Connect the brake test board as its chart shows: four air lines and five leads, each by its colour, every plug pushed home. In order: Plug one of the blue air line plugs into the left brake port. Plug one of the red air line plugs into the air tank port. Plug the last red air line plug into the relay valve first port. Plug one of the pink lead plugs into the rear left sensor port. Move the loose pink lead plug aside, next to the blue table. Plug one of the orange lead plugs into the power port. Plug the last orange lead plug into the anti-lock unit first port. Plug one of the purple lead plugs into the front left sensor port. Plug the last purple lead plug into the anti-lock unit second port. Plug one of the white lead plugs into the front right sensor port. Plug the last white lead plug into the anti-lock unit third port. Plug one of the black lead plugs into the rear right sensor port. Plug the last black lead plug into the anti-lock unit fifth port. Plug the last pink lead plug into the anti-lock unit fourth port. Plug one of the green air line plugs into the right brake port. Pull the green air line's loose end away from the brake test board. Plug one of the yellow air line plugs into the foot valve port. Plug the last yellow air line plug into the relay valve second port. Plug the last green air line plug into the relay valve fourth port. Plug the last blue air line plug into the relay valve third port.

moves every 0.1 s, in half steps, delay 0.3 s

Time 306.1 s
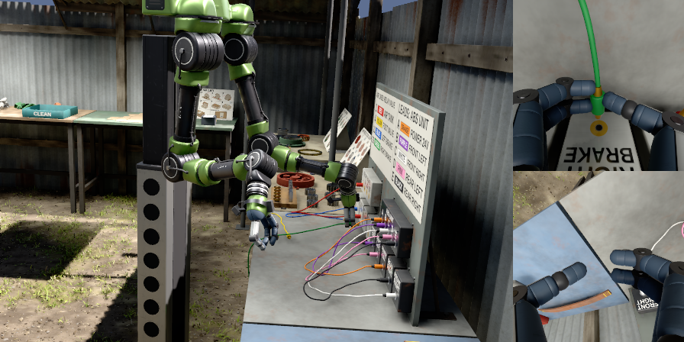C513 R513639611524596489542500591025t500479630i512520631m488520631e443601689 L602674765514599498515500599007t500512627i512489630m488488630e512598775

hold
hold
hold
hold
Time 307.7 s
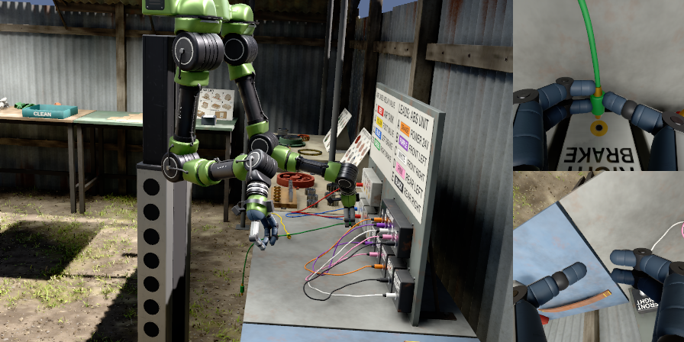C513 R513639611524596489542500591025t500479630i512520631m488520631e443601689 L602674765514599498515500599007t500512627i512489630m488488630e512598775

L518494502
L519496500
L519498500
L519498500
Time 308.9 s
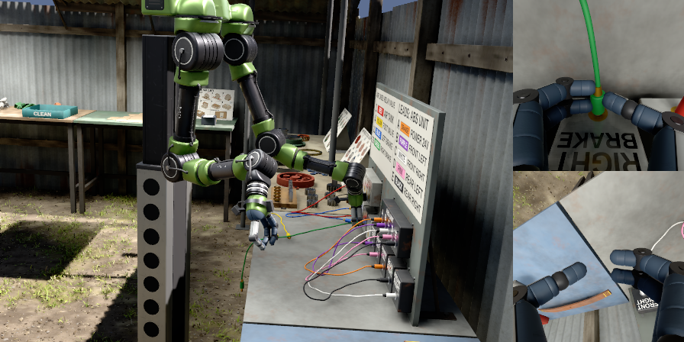C513 R513639611524596489542500591025t500479630i512520631m488520631e443601689 L609673764514599498515500599007t500512627i512489630m488488630e520595773

L517496499
L513500498
L507498500
L500496500
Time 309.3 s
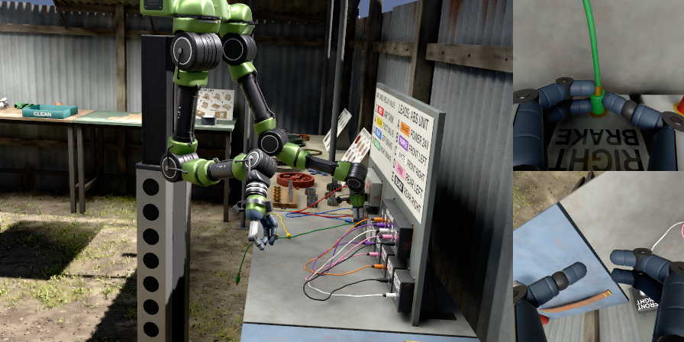C513 R513639611524596489542500591025t500479630i512520631m488520631e443601689 L611673764513599498515500599007t500512627i512489630m488488630e522594773

L496496500
L493496500
L491496499
hold
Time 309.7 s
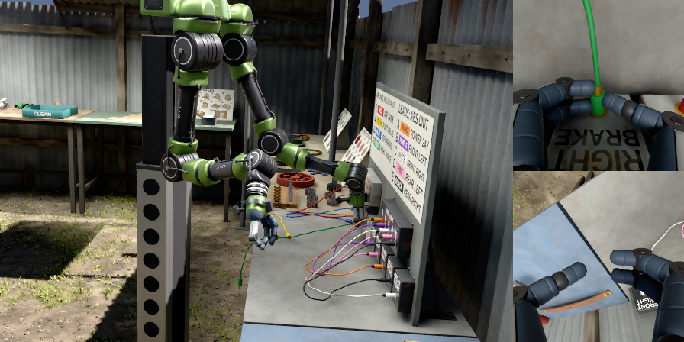C513 R513639611524596489542500591025t500479630i512520631m488520631e443601689 L611674764514599498515500599006t500512627i512489630m488488630e521594773

L493496500
hold
hold
hold
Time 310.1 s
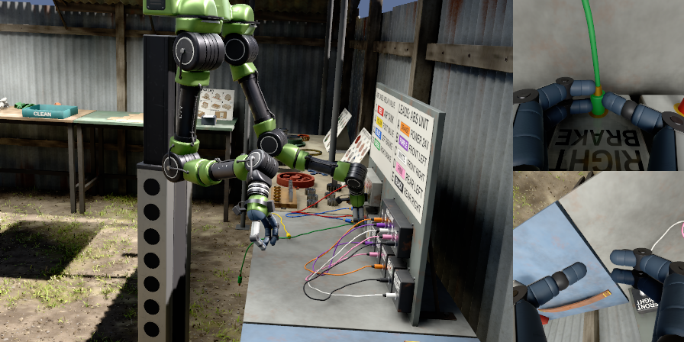C513 R514639611524596489542500591025t500479630i512520631m488520631e443601689 L611674764514599497515500599006t500512627i512489630m488488630e520595773

hold
hold
hold
hold
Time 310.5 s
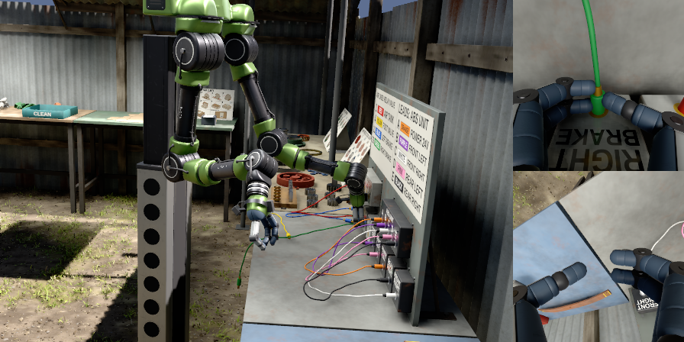C513 R513639611524596489542500591025t500479630i512520631m488520631e443601689 L611673764514599497515501599006t500512627i512489630m488488631e520595773

hold
hold
hold
hold
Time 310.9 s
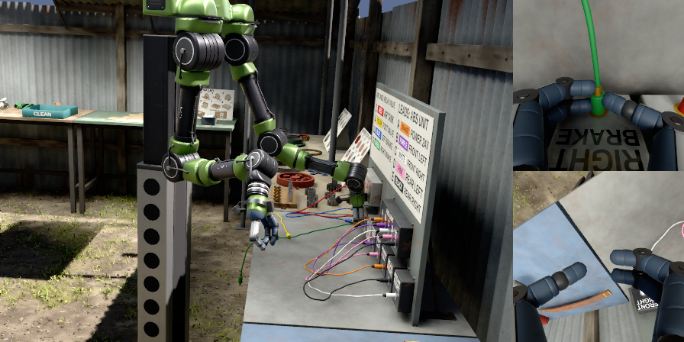C513 R513639611524596489542500591025t500479630i512520631m488520631e443601689 L611673764514599497515501599006t500512627i512489630m488488631e520595773

hold
hold
hold
hold
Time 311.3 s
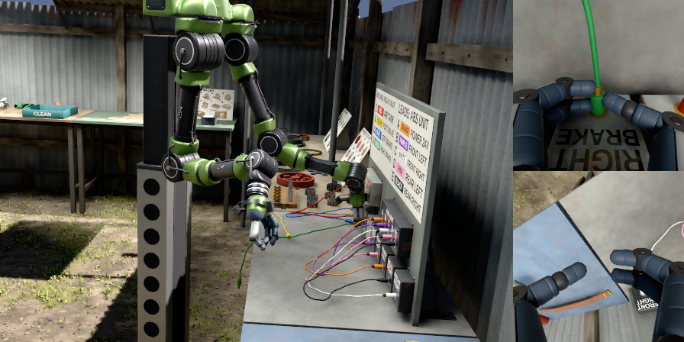C513 R513639611524596489542500591025t500479630i512520631m488520631e443601689 L611673764514599497515501599006t500512627i512489630m488488631e520595773

hold
hold
hold
hold
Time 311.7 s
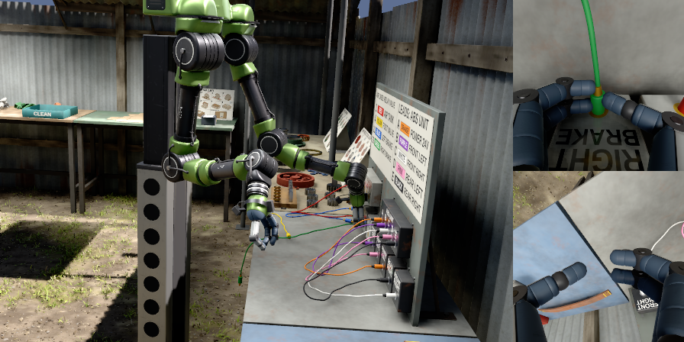C513 R513639611524596489542500591025t500479630i512520631m488520631e443601689 L611673764514599497515501599006t500512627i512489630m488488631e520595773

hold
hold
hold
hold
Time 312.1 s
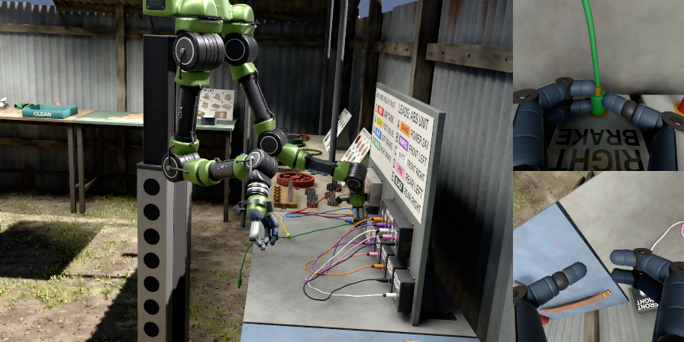C513 R513639611524596489542500591025t500479630i512520631m488520631e443601689 L611673764514599497515501599006t500512627i512489630m488488631e520595773

hold
hold
hold
hold
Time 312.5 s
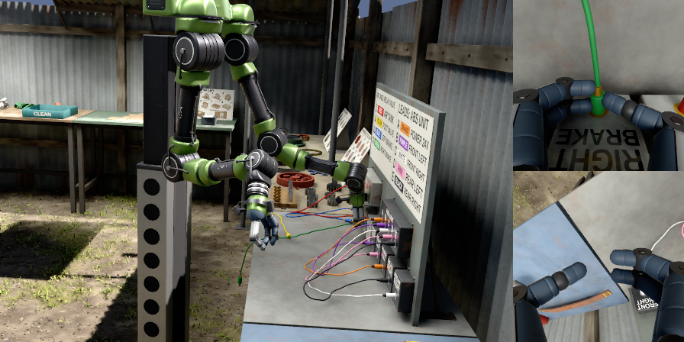C513 R513639611524596489542500591025t500479630i512520631m488520631e443601689 L611673764514599497515501599006t500512627i512489630m488488631e520595773

hold
hold
hold
hold
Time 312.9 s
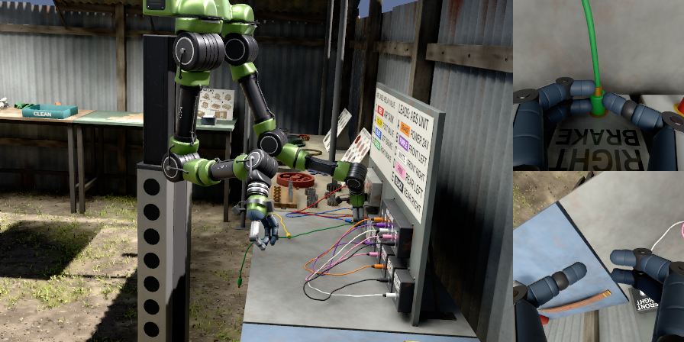C513 R513639611524596489542500591025t500479630i512520631m488520631e443601689 L611673764514599497515501599006t500512627i512489630m488488631e520595773

hold
hold
hold
hold
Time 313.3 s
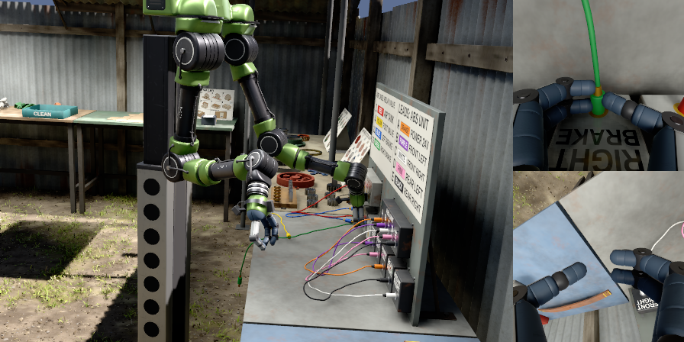C513 R513639611524596489542500591025t500479630i512520631m488520631e443601689 L611673764514599497515501599006t500512627i512489630m488488631e520595773

hold
hold
hold
hold
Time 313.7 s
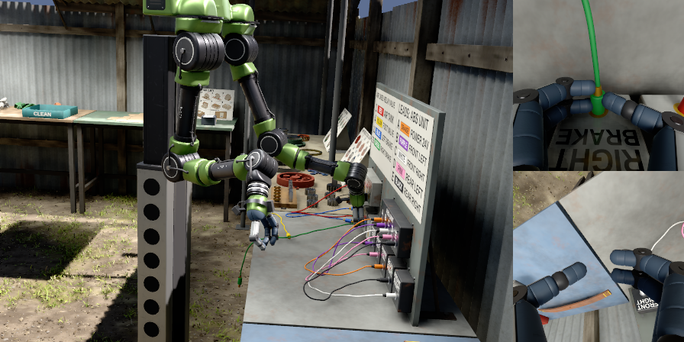C513 R513639611524596489542500591025t500479630i512520631m488520631e443601689 L611673764514599497515501599006t500512627i512489630m488488631e520595773

hold
hold
hold
hold
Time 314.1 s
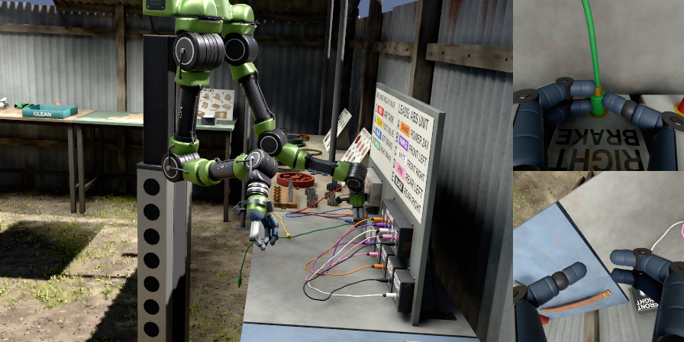C513 R513639611524596489542500591025t500479630i512520631m488520631e443601689 L611673764514599497515501599006t500512627i512489630m488488631e520595773

hold
hold
hold
hold
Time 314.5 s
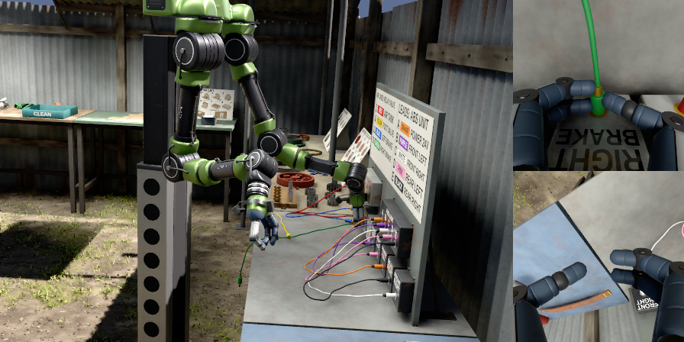C513 R513639611524596489542500591025t500479630i512520631m488520631e443601689 L611673764514599497515501599006t500512627i512489630m488488631e520595773

hold
hold
hold
hold
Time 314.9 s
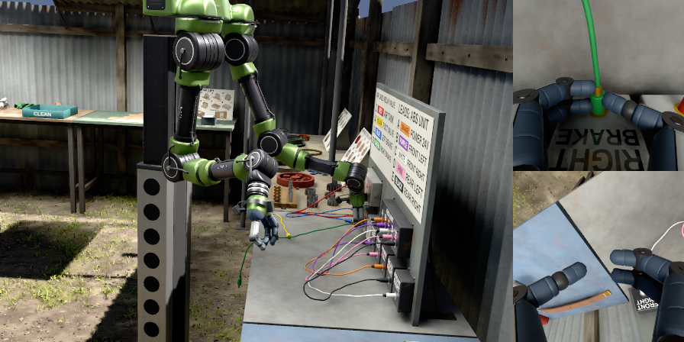C513 R513639611524596489542500591025t500479630i512520631m488520631e443601689 L611673764514599497515501599006t500512627i512489630m488488631e520595773

hold
hold
hold
hold
